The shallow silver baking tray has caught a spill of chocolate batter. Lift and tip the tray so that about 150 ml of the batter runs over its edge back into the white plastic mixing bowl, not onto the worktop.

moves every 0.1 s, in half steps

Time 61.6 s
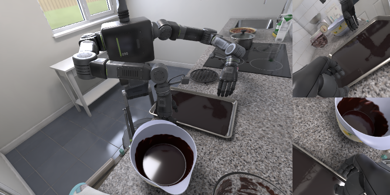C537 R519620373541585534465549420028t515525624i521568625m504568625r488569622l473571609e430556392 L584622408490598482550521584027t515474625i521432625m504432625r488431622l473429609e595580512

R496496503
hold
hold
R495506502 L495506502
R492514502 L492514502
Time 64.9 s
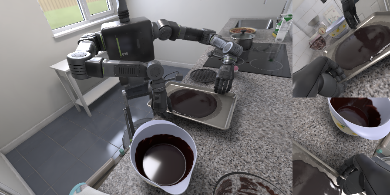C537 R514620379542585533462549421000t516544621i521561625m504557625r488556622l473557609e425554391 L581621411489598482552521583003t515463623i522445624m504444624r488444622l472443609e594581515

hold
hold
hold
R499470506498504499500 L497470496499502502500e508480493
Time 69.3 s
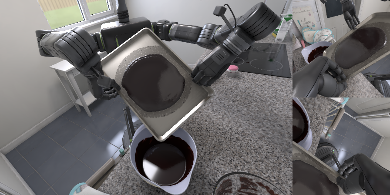C537 R465570362547557567434573484000t516544622i521561625m504557625r487556621l472558609e406530394 L539570370479582553578481560003t515463623i520445624m504444624r488444622l472443609e568555429

hold
hold
hold
hold
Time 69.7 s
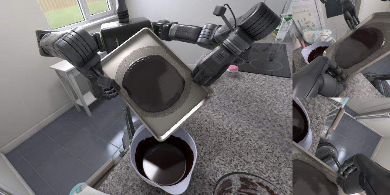C537 R465570362547557567434573484000t516544622i521561625m504557625r487556621l472558609e406530394 L539570370479582553578481560003t515463623i520445624m504444624r488444622l472443609e568555429

hold
hold
Rt502521490i499484494m501488495r501495498l501500500e510492503
R501492503
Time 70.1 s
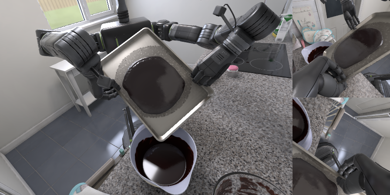C537 R465570362547557568434573484000t516544622i522561625m504557625r487556621l472558609e406530394 L539570370479582553578481560003t515463623i520445624m504444624r488444622l472443609e568555429

Rl501499500
L495492502
R500492504 L495492502
Lt506472487r500505498
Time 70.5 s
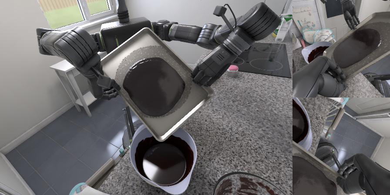C537 R465570362547557568434573484000t516544622i522561625m504557625r487556622l473558609e407529394 L539570370479582553578481560003t515463623i520445624m504444624r488444622l472443609e567555429

hold
R501492503
hold
hold
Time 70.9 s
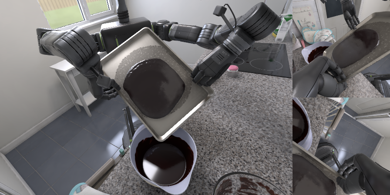C537 R465570362547557567434573484000t516544622i522561625m504557625r487556622l473558609e407529394 L539570370479582553578481560003t515463623i520445624m504444624r487444622l472443609e567554429

hold
R500492504
hold
hold
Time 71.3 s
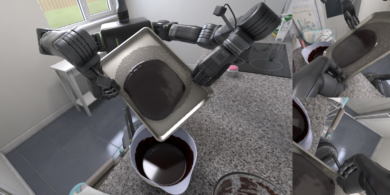C537 R465570362547557568434573484000t516544622i522561625m504557625r487556622l473558609e407529394 L539570370479582553578481560003t515463623i520445624m504444624r487444622l472443609e567554429

hold
hold
hold
hold
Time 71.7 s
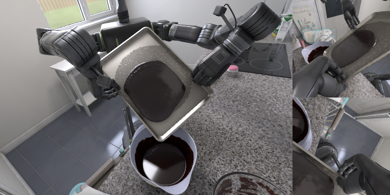C537 R465570362547557568434573484000t516544622i522561625m504557625r487556621l473557609e407529394 L539570370479582553578481560003t515463623i520445624m504444624r487444622l472443609e567554429

hold
hold
L495490502
R501492503503500499500m501488494
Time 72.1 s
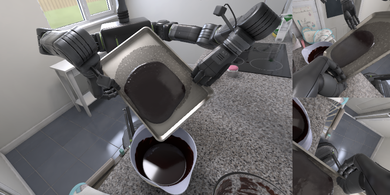C537 R465570362547557568434573484000t516544622i522561625m504557625r487556621l473557609e407529394 L539569370479582553578481560003t515463623i520445624m504444624r487444622l472443609e567554429

L495490502502500501500
hold
hold
L495492504
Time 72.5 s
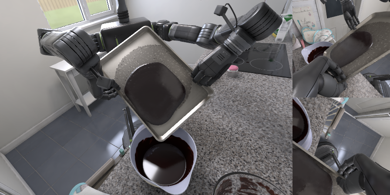C537 R465569362547556568434573485000t516544622i522561625m504557625r487556621l473557609e408529394 L539569370478581554578481560003t515463623i520445624m504444624r487444622l472443609e567554428

hold
hold
hold
R501490503
